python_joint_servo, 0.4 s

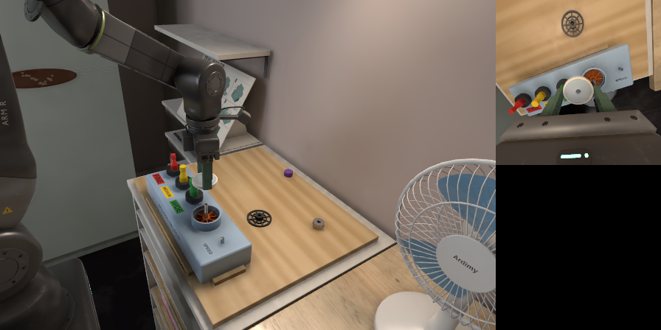R joints -19 21 99 0 60 35, 456 71 1059, 0 0 -100, -26 -96 0, 58. Torso joints 508. Base. Camera 200 -486 1464, 48 71 -52, 85 -53 5
arm.servo_j([-0.339, 0.373, 1.724, 0.004, 1.044, 0.605])
arm.gripper.move(0.058)
torso.move(0.508)
base.move(0.000, 0.000, 0.000)

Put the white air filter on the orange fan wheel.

arm.servo_j([-0.260, 0.363, 1.809, -0.002, 0.971, 0.529])
arm.gripper.move(0.056)
